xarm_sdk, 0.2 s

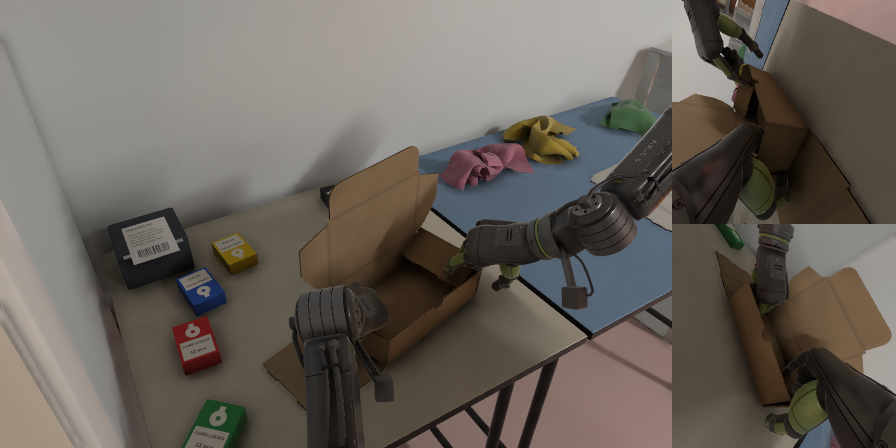R 480 -11 53, 37 -13 -92, 71 68 19, 40, tips 15 10 125, 15 85 125, 6 44 74, -10 40 66, -21 40 59. L 530 199 1, 48 9 -87, -14 99 2, 0, tips 10 -33 109, 20 -45 105, 6 -46 63, -10 -43 53, -22 -42 50. Base. Camera 70 495 616, 69 -42 -59, -54 -84 -3
right.set_servo_cartesian([480.1, -10.8, 53.0, 168.6, 20.1, 130.2])
right.set_gripper_position(351)
right.move_thumb(14.6, 9.7, 124.7)
right.move_index(14.9, 85.2, 125.2)
right.move_middle(6.5, 43.6, 74.5)
right.move_ring(-9.6, 40.0, 65.8)
right.move_little(-21.3, 39.6, 59.0)
left.set_servo_cartesian([529.9, 198.8, 1.3, 178.6, 29.2, -172.6])
left.set_gripper_position(0)
left.move_thumb(9.8, -32.8, 108.8)
left.move_index(20.3, -45.5, 105.0)
left.move_middle(6.5, -45.9, 62.8)
left.move_ring(-9.7, -43.3, 53.4)
left.move_little(-22.1, -41.6, 50.4)
base.move(0.0, 0.0, 0.0)

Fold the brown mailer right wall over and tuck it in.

right.set_servo_cartesian([487.3, -13.0, 51.1, 168.9, 20.9, 138.3])
right.set_gripper_position(338)
right.move_thumb(15.0, 11.8, 124.2)
right.move_index(14.7, 85.0, 125.4)
right.move_middle(6.5, 43.6, 74.1)
right.move_ring(-9.6, 40.0, 65.9)
right.move_little(-21.2, 39.6, 58.7)
left.set_servo_cartesian([527.1, 199.9, -17.8, 179.4, 26.5, -172.3])
left.move_thumb(19.7, -55.2, 94.5)
left.move_index(23.2, -34.3, 96.1)
left.move_middle(6.4, -45.0, 62.9)
left.move_ring(-10.2, -43.3, 55.3)
left.move_little(-21.3, -40.8, 51.1)
base.move(0.0, -0.1, 0.0)
